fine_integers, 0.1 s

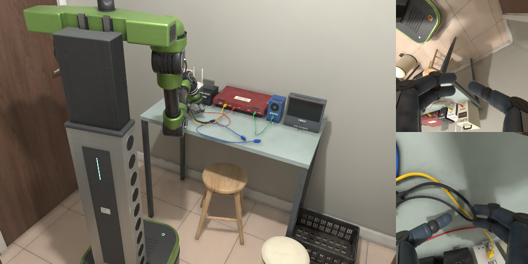R 542 -183 37, 20 20 -96, 0 98 21, 30, tips 0 -24 130, 12 23 131, -12 23 131. L 441 341 201, 19 -24 -95, 78 62 0, 18, tips 0 18 129, 12 -17 130, -12 -17 130. Base. Camera -1130 -674 1003, 82 22 -53, 27 -96 2
54246,-18285,3704,268,29221,3032,3017,0,-2406,12963,1152,2311,13084,-1152,2331,13079,44076,34069,20062,12362,25687,-1975,1791,0,1812,12920,1152,-1688,13045,-1152,-1690,13046,0,0,0

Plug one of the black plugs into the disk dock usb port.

53516,-19491,3401,616,29142,3488,3019,0,-2412,12957,1151,2338,13096,-1151,2312,13101,44078,34073,20061,12362,25697,-1984,1791,0,1796,12930,1151,-1665,13064,-1151,-1665,13064,-5,4,0
